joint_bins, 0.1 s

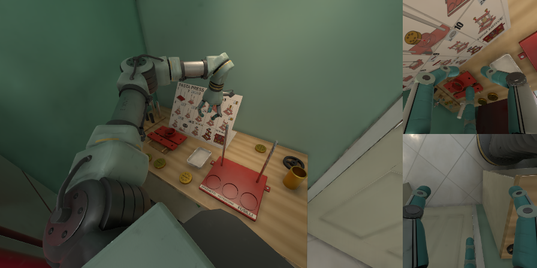R joints 80 59 -66 123 -136 135 126, 399 -288 147, 0 0 -100, 37 93 0, 142, tips 0 -82 147, 71 41 147, -71 41 147. L joints 116 52 -114 85 -126 115 -99, 535 437 197, 4 25 -97, -1 -97 -25, 45, tips 0 31 147, 26 -15 146, -26 -15 146. Torso joints 264. Base. Head 44 39. Camera 87 59 550, 56 53 -64, 69 -72 0

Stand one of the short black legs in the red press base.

128 128 128 128 128 128 128 255 128 128 128 128 128 128 128 128 128 129 134 123 123 124 123 119 80 128 128 128 128 128 128 128 128 128 128 128 128 128 128 128
